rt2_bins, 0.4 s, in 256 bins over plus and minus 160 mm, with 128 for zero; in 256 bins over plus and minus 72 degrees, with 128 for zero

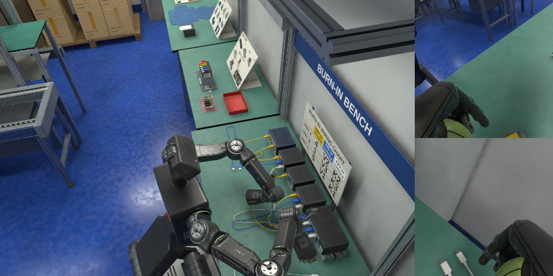R 426 -404 168, 16 0 -99, -1 -100 -1, 12, tips 15 28 124, 15 66 126, 6 43 74, -10 40 66, -21 39 60. L 385 4 77, 20 31 -93, 82 -57 -1, 11, tips 14 -28 124, 15 -66 126, 6 -44 74, -10 -40 66, -21 -39 59. Base. Camera -92 -847 1498, 21 68 -70, 93 -37 -8

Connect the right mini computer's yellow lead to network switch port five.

0 128 128 128 128 128 128 225 128 128 128 128 128 128 128 128 128 128 128 128 128 128 128 126 125 116 128 128 132 225 128 128 128 128 128 128 128 128 128 128 128 128 128 128 128 128 128 128
